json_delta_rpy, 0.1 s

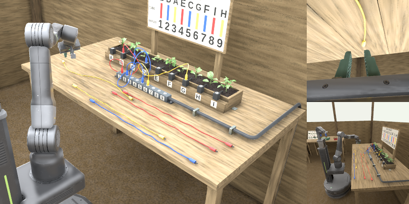R 500 460 93, 27 60 -75, -94 33 -9, 24. Base. Camera -504 -1163 866, 63 59 -50, 70 -71 4

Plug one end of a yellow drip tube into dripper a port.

{"arm": {"position": {"x": -0.9, "y": 8.9, "z": -6.5}, "rotation": {"roll": 1.2, "pitch": 0.9, "yaw": -1.2}}}
